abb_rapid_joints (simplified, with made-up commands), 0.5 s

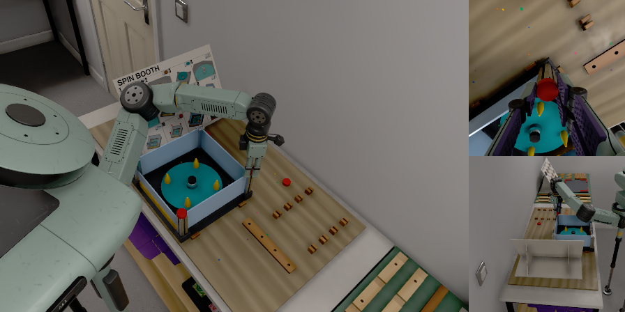R joints -24 116 75 98 62 100 -25, 626 -241 165, 0 0 -100, -82 -57 0, 28. Torso joints 610. Base. Camera -76 -486 1023, 62 27 -74, 49 -87 9
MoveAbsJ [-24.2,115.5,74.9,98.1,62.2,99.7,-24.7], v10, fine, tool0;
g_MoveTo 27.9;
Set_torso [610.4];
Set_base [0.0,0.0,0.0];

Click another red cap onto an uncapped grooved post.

MoveAbsJ [-24.2,115.3,75.1,98.4,62.4,99.4,-24.8], v10, fine, tool0;
g_MoveTo 43.1;
Set_base [-0.2,0.0,0.0];
